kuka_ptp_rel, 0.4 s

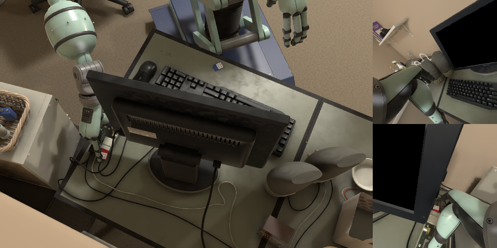R joints 32 83 -46 90 58 -40 67, 539 -587 32, 20 21 -96, 75 -66 1, 86, tips 14 -24 118, 22 113 121, 6 41 64, -10 38 59. L joints 110 6 -81 94 73 -98 85, 505 -92 329, 0 0 -100, -100 0 0, 96, tips 15 12 123, 21 -106 124, 4 -106 125, -13 -107 122. Torso joints 292. Camera 1006 -490 1240, -34 10 -94, 33 94 -2

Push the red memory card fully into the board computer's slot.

R: PTP_REL {A1 -0.48, A2 -1.10, A3 -0.18, A4 -1.48, A5 -0.54, A6 1.20, A7 -0.27}
R: GRIP(87.5)
R: SET_thumb({thumb_x 0.3, thumb_y -1.5, thumb_z -0.7})
R: SET_index({index_x -0.1, index_y -1.9, index_z 0.8})
